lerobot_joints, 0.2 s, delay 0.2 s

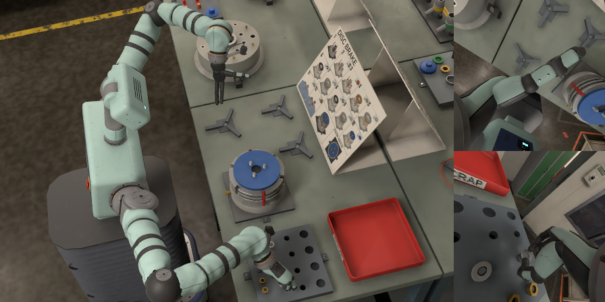R joints 83 109 -82 121 -144 85 -108, 453 -484 923, 0 0 -100, 58 -81 0, 9, tips 14 24 91, 15 53 92, 5 37 56. L joints 113 78 -74 108 -71 100 -69, 419 111 1112, -21 -89 -42, 9 -44 89, 71, tips 101 -4 42, 19 -89 104, 4 -85 108. Torso joints 181. Base. Camera 246 -1158 2545, 8 59 -80, 97 -23 -7
{"right_j1.pos": 82.9, "right_j2.pos": 109.0, "right_j3.pos": -82.3, "right_j4.pos": 121.2, "right_j5.pos": -144.0, "right_j6.pos": 85.1, "right_j7.pos": -107.9, "right_grip.pos": 11, "right_thumb_x.pos": 14.5, "right_thumb_y.pos": 23.7, "right_thumb_z.pos": 90.6, "right_index_x.pos": 14.7, "right_index_y.pos": 53.2, "right_index_z.pos": 91.7, "right_middle_x.pos": 5.3, "right_middle_y.pos": 36.5, "right_middle_z.pos": 56.0, "left_j1.pos": 113.0, "left_j2.pos": 78.1, "left_j3.pos": -74.2, "left_j4.pos": 108.4, "left_j5.pos": -71.2, "left_j6.pos": 99.7, "left_j7.pos": -69.3, "left_grip.pos": 88, "left_thumb_x.pos": 100.8, "left_thumb_y.pos": -3.6, "left_thumb_z.pos": 42.3, "left_index_x.pos": 19.2, "left_index_y.pos": -89.4, "left_index_z.pos": 104.0, "left_middle_x.pos": 3.9, "left_middle_y.pos": -85.4, "left_middle_z.pos": 107.8, "t1.pos": 181.3, "forward.pos": 0.0, "left.pos": 0.0, "turn_left.pos": 0.0}

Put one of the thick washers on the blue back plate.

{"right_j1.pos": 87.9, "right_j2.pos": 106.5, "right_j3.pos": -76.3, "right_j4.pos": 126.3, "right_j5.pos": -145.1, "right_j6.pos": 99.8, "right_j7.pos": -109.9, "right_grip.pos": 0, "right_thumb_x.pos": 14.5, "right_thumb_y.pos": 26.9, "right_thumb_z.pos": 89.3, "right_index_x.pos": 15.2, "right_index_y.pos": 50.2, "right_index_z.pos": 90.0, "right_middle_x.pos": 5.3, "right_middle_y.pos": 36.5, "right_middle_z.pos": 54.7, "left_j1.pos": 113.0, "left_j2.pos": 78.1, "left_j3.pos": -74.2, "left_j4.pos": 108.4, "left_j5.pos": -71.2, "left_j6.pos": 99.7, "left_j7.pos": -69.3, "left_grip.pos": 89, "left_thumb_x.pos": 101.0, "left_thumb_y.pos": -3.7, "left_thumb_z.pos": 42.1, "left_index_x.pos": 19.1, "left_index_y.pos": -89.9, "left_index_z.pos": 104.0, "left_middle_x.pos": 3.8, "left_middle_y.pos": -86.2, "left_middle_z.pos": 107.1, "t1.pos": 181.3, "forward.pos": -0.2, "left.pos": 0.0, "turn_left.pos": 0.0}
